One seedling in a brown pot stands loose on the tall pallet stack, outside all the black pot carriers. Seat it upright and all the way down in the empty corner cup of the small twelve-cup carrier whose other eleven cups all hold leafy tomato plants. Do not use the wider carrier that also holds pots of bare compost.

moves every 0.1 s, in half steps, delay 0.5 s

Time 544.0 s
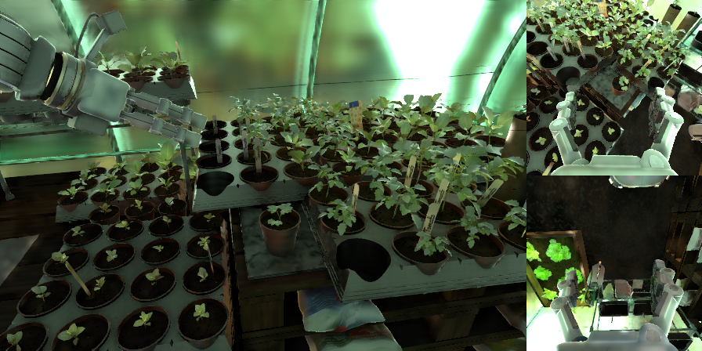C526 R528542192500600499486501599104e453511182 L465537367561556557572491431104e355492355

hold
R500504500 L500504500
R500516500e500516500 L500516500e500516500
R500534500e500534500 L500532500e501532502
R498548501e498546501 L500546500e499546498
R500552500e497546499 L500552500e498554489
R499550498e497546499 L499552498e496552491
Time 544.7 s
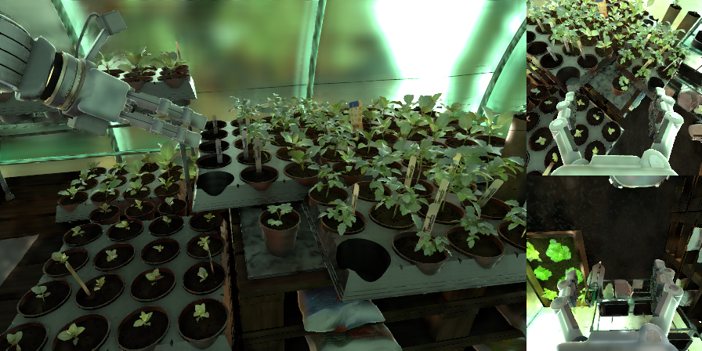C526 R528542192500600499486501599104e453511182 L465537367561556557572492431104e355492355

R499544498e499546498 L499544498e499544498
R500542500e500544500 L499542498e501542502
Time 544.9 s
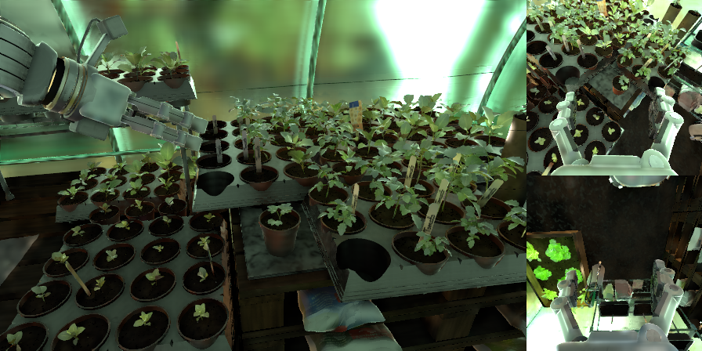C526 R528546192500600499486501599104e453514182 L465540367561556557572491431104e355495355

R500542500e500544500 L500542500e502540503
R500544500e500546500 L500544500e501542502
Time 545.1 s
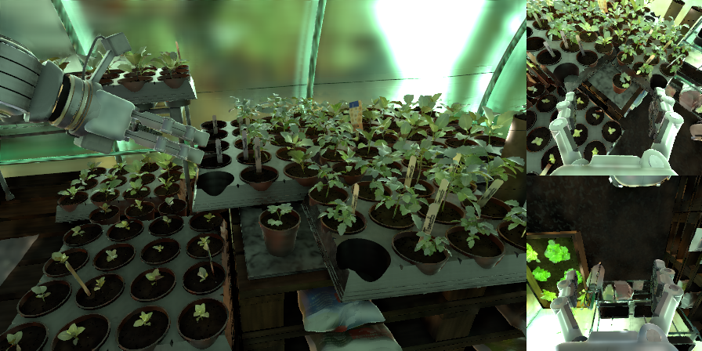C526 R528551192500600499486501599104e453519182 L465546367561556557572491431104e354501354

R500540500e500544500 L500540500e501540504
R500532500e503542501 L499532498e504530514
